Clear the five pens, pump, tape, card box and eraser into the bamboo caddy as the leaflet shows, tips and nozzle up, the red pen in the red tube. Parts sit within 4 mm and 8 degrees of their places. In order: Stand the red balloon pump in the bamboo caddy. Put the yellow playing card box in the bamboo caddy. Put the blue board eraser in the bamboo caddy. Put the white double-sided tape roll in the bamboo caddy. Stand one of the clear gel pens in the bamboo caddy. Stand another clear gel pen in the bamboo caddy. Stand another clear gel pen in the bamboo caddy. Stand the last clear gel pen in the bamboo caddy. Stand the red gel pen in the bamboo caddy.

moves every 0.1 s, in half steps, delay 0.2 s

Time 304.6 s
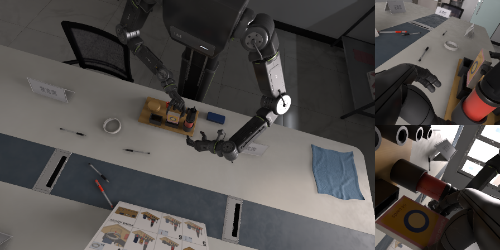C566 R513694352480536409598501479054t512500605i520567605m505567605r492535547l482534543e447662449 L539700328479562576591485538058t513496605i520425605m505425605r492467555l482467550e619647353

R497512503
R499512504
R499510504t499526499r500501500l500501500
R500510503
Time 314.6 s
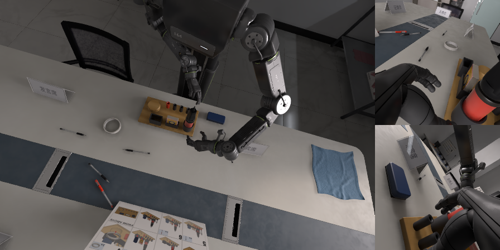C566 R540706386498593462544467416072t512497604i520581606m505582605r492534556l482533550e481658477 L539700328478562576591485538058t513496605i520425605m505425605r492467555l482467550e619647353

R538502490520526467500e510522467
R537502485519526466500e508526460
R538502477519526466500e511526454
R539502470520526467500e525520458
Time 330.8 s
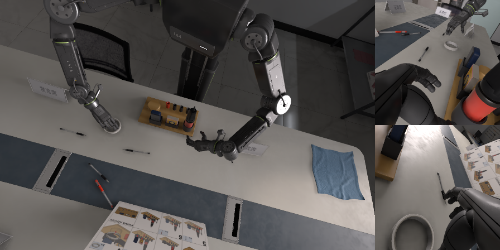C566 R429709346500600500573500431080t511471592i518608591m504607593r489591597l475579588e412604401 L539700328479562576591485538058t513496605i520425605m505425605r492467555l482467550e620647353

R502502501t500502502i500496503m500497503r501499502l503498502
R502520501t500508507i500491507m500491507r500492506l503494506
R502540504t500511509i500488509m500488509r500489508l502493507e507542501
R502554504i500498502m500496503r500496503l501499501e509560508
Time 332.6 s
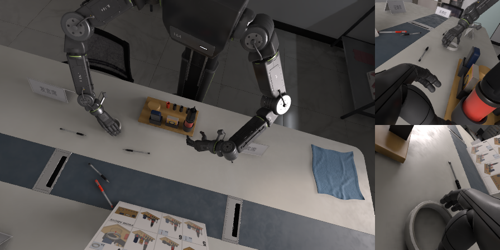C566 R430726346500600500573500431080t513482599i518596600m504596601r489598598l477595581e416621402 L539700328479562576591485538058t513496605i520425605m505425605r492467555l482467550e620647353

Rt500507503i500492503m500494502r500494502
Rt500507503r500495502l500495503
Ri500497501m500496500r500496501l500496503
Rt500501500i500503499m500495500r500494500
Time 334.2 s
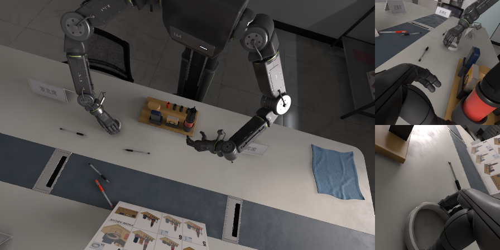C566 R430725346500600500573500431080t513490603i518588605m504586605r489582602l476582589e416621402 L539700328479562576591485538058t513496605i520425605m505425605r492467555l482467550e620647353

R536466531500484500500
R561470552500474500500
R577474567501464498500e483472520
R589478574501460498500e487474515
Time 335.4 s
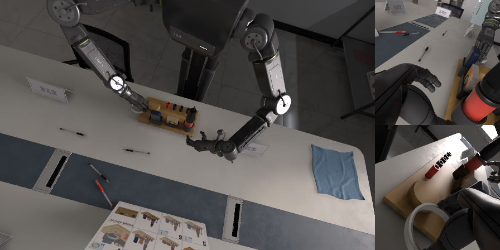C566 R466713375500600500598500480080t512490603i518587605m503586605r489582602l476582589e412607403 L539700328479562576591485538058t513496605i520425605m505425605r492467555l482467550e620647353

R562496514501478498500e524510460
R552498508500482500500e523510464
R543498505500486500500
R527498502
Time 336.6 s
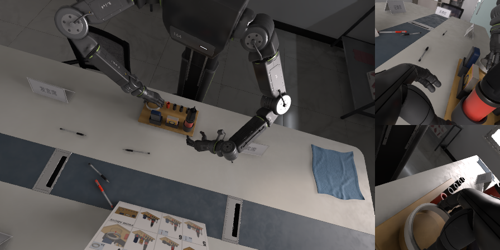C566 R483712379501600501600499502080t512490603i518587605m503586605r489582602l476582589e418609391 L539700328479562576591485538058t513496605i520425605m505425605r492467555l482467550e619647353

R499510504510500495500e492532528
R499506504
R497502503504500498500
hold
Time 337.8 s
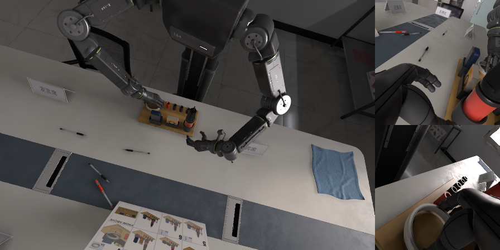C566 R483715379501600504600498502080t513490603i517587605m503585605r489581602l476582589e417614396 L539700328479562576591485538058t513496605i520425605m505425605r492467555l482467550e620647353

R500510503e500512506
R500514503e498522514
R500520503t499506501e500528516
R499524502e501530517
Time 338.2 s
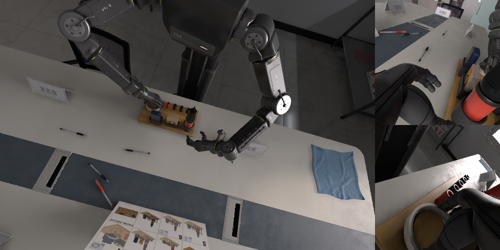C566 R483716379500600500600500502080t513490603i517587605m503586605r489581602l476582589e418614394 L539700328479562576591485538058t513496605i520425605m505425605r492467555l482467550e619647353

R499524502e501530517
R499516502e500518513
Re499510507
hold
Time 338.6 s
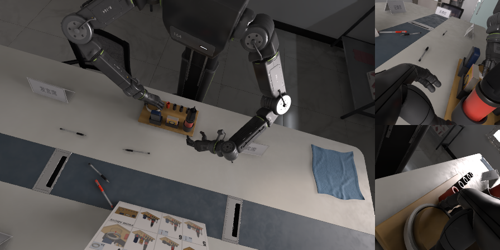C566 R483721380500600500600500502080t513489603i517587605m503586605r489582602l476582589e418619397 L539700328479562576591485538058t513496605i520425605m505425605r492467555l482467550e619647353

R500500503
hold
Rt499505502i501499500m500498500
Rt500502501i500499500m500499500e499502504
R500498500t500501500i500501500m500501500r500501500e498504509
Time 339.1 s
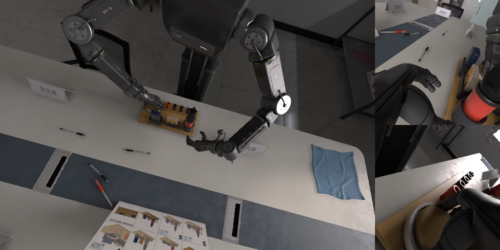C566 R483721380500600500600500502080t513489603i517588605m503587605r489582602l476582589e418620398 L539700328479562576591485538058t513496605i520425605m505425605r492467555l482467550e620647353

Rt500501500i500502499m500502500r500502500l500501499e497508513
R499494502t500499500i500503499m500502500r500503500l500502499
R497486500i500503499m500503500r500503500l500503498e492496512
R496474499t500495499i500507497m500506498r500507500l500506497e487488515
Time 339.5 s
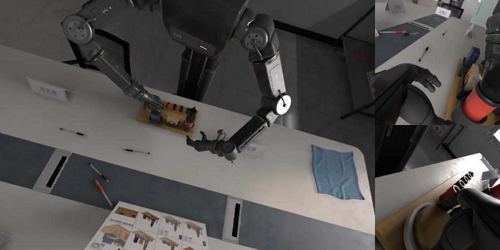C566 R483721379500600500600500502080t512487602i517589604m503588605r489583602l476582589e418621399 L539700328479562576591485538058t513496605i520425605m505425605r492467555l482467550e619647353

R495462496i500506496m500506497r500511497l500507496e483486522
R495448496t500498499i500503498l500507495e479480527
R497432497r500505498e474476539
R497418500l500503498e474474546
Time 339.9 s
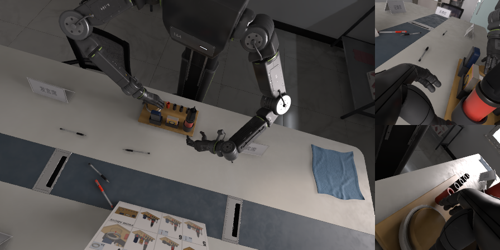C566 R482716379500600500600500502080t512482600i517593603m503594603r489593601l476589585e416619402 L539700328479562576591485538058t513496605i520425605m505425605r492467555l482467550e620647353

R499414502t500501500e475468542
R499416502t500501500i501503498l499503498
R502426501l500501499
R502434501
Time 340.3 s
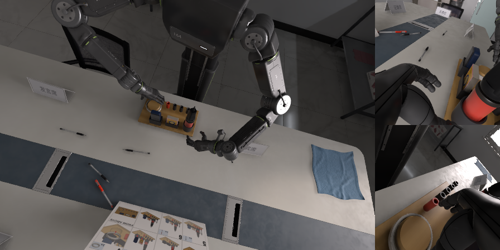C566 R482702378500600499600500502080t512484601i517591603m503595602r489596599l476592583e411614409 L539700328479562576591485538058t513496605i520425605m505425605r492467555l482467550e620647353

R502444501i500503498
R502454501i500503498
R502472504i500503498
R500486503
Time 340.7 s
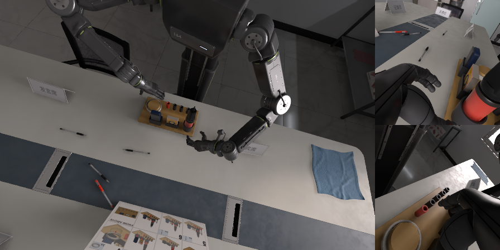C566 R482690378500600499600500502080t513484601i518591603m503595602r489596599l476592582e408608413 L539700328479561576591485538058t513496605i520425605m505425605r492467555l482467550e620647353

hold
hold
R502500501
B500500501
B503499509
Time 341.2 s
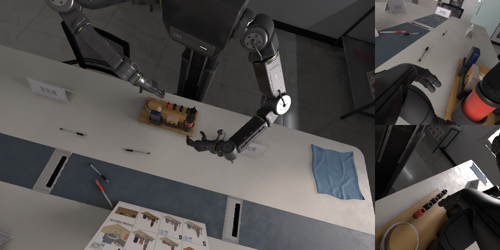C566 R482688378500600500600500502080t513484601i518591604m503595602r489596599l476593582e408606414 L539700328479562576591485538058t513496605i520425605m505425605r492467555l482467550e620647353

B509496524
B515494540
B520493553
B523492562
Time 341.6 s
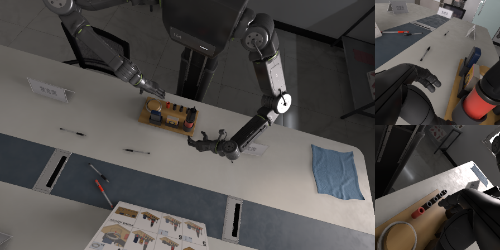C566 R483687376500600500600500506080t513484601i518591604m503595602r489596599l476593582e407606408 L541700328476562575590485541058t513496605i520425605m505425605r492467555l482467550e620647354

B525491567
B525491567
B523492562
B519493553
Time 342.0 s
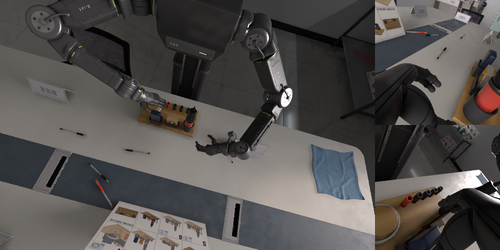C566 R485688359500600500597500523080t513484601i518591604m503595602r489596599l476593582e405606378 L551700322463562570581485557058t513496605i520425605m505425605r492467555l482467550e625648363

B514494541
B509496525
B504499510
hold
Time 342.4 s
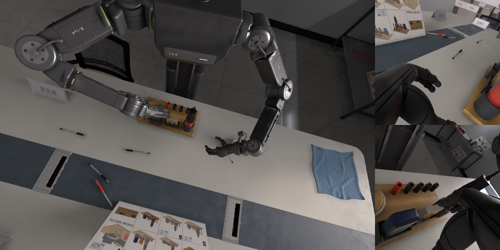C566 R490688345500600500592500539080t513484601i518591604m503595602r489596599l476593582e408606351 L562700319452561563571485569058t513496605i520425605m505425605r492467555l482467550e628647372

hold
hold
hold
hold
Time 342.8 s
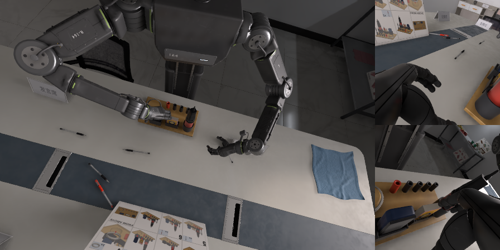C566 R491688344500600500591500541080t513484601i518591604m503595602r489596599l476593582e409606348 L563700320451562562570485570058t513496605i520425605m505425605r492467555l482467550e628647373

Lt500501500i500499500m500502499
Lt500505500i498494500m500514495
Lt500510500i495489500m499529482
Lt500512499i494488499m500532467
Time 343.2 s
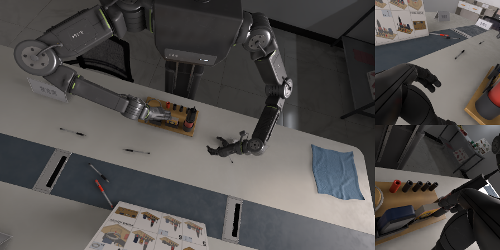C566 R491688344500600500591500541080t513484601i518591604m503595602r489596599l476593582e409606348 L563700319451562562570485570058t513496605i520425605m505426605r492467555l482467550e628647373

Lt500510498i495492498m501523467
hold
Lt500503499
Lt500501500m500501495
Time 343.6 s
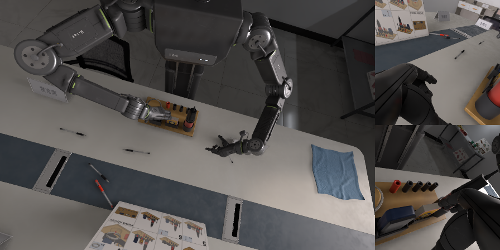C566 R491688344500600500591500541080t513484601i518591604m503595602r489596599l476593582e409606348 L563700319451562562570485570059t513508604i514412604m505460574r492467555l482467550e628647373

Lm500500496
Lt500493502i499503501
R500498500504506503500 L503500505494502496500t500489499i499508497
R499498498509512504500 L506502508485504492500t500486493i500512491
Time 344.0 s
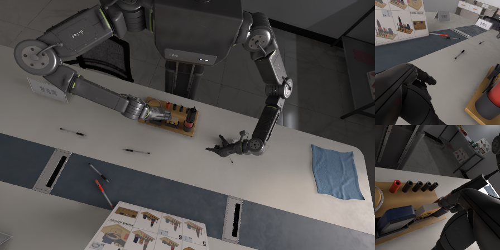C566 R491688344500600500591500541080t513484601i518591604m503595602r489596599l476593582e409606348 L563700319451562562570485570060t513511603i513414605m505463564r492467555l482467550e628647373

R498498496513520507500 L508504512479506488500t500488488i500510488
R499498494515524508500 L511506513475508486500t500490488i501509489
R498498492518528509500 L513508516471510483500t501489493i501510494
R498498492521530510500 L513510518466512481500t501489496i501511497
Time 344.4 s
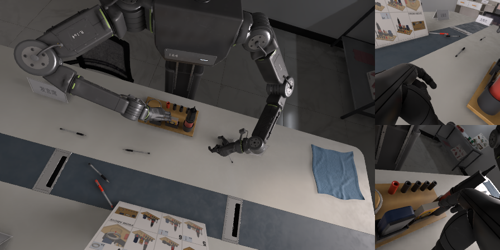C566 R491688343498600504594501535080t513484601i518591604m503595602r489596599l476593582e409606347 L564701320455568558570487570038t513495598i513427598m505463563r492467555l482467550e630646374

R497498490521532512500 L516510519463512480500t501490499i501509499
R497498490521534512500 L516510519462512479500t501490499
R497498490521534512500 L515510521462512479500i500505500
R496498491523534511500 L515512521462512479500t500499500i500501500
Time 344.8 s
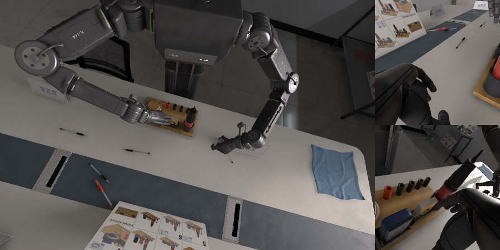C566 R490687342493598517598504517080t513484601i518591604m503595602r489596599l476593582e410606347 L567703322467583546574493567019t514483591i514439592m505463563r492467555l482467550e633643378

R496498491523534511500 L515512521462512479500t499504500i500504499m500500498r500499499l500500499
R495498489523534511500 L514512520462512479500t499502500i500502500m500500499r499500500l501500500
R496498488521536512500 L514512520462512479500t500498500i500502500
R497498490521536512500 L514514520462512479500t500498500i500501500
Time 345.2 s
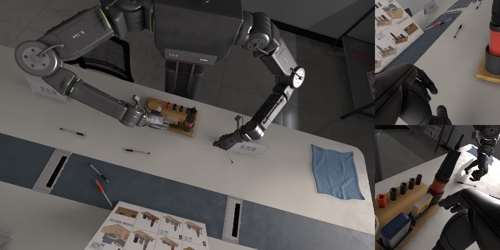C566 R490687340492594533599510497080t513484601i518591604m503595602r489596599l476593582e410606346 L570706325482595526578498563013t514479591i514443591m505463562r492466555l482467550e638638383

R496498491521534512500e504492494 L515514521462512479500i500501500m500500501r500500501
R496500491523534511500e506490490 L516514523462512479500
R496500491521532512500e504494494 L516514523462512479500t501497499i501504499m500500499r500499499l500500499
R496500491519528511500e503498496 L515514521462512479500t500499500i500501500m500500501r500499500l500500501
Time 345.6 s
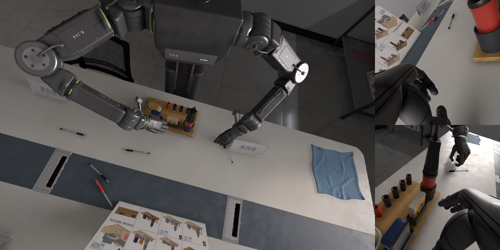C566 R489686339494588547596519477080t513484601i518591604m503595602r489596599l476593582e411605345 L573708328496600504582501557011t514478591i514445591m505463562r491467555l482467550e640635388

R495498494516524510500e503496496 L515516521462512479500t500497499i500503499m500500499r500500499l500500499
R496498496514522506500e513476482 L515516521462512479500t500500501i499498501m500500501r500500501l500500501
R498498496512518505500e517466476 L514516520465512479500
R498500496509516504500e521464474 L513514518468510480500
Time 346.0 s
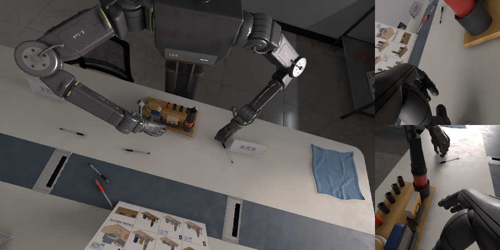C566 R489686337498581559588529463080t513484601i518591604m503595602r489596599l476593582e412604344 L577711331509598481587502550008t514476590i515447591m505464562r491466555l482467550e639635398

R499500498506510504500 L513514516471508483500
L512512514475506486500
L509510513480506487500
L508508512483506488500
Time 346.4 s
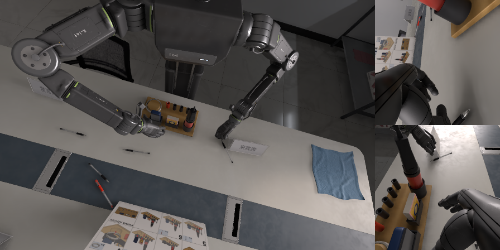C566 R488686337502577564583534456080t513484601i518591604m503595602r489596599l476593582e414599340 L580714333518590461590501544009t514476591i514445592m505463562r491466556l482467550e634637409

R498498501
hold
hold
hold
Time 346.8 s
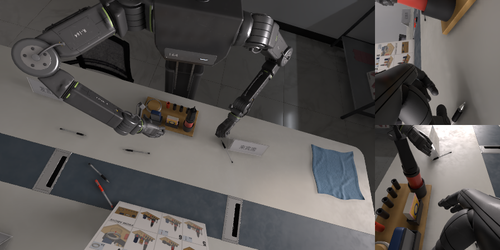C566 R488686337502576564583534456080t513484601i518591604m503595602r489596599l476593582e415598340 L581715334522584450591500540009t514476591i514445592m505463562r491466556l482467550e631639415

L503514492
L507528483498500501500
L511540477
L511540477
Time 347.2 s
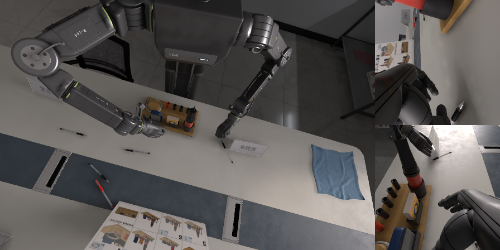C566 R488686336502577564583534456080t513484601i518591604m503595602r489596599l476593582e415598340 L582717333522584450592500540009t514476591i514445592m505463562r491466556l482467550e630639415

L510536479
L509532482
L508528485
L507526487
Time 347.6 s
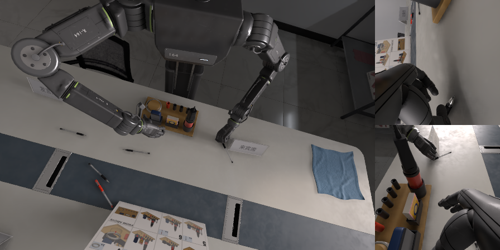C566 R488686336502577564583534456080t513484601i518591604m503595602r489596599l476593582e415598340 L584724329522583449592500540009t514476591i514445592m505463562r491466556l482467550e629643410

L507522487
L505518488
L504512494
Lt501500500
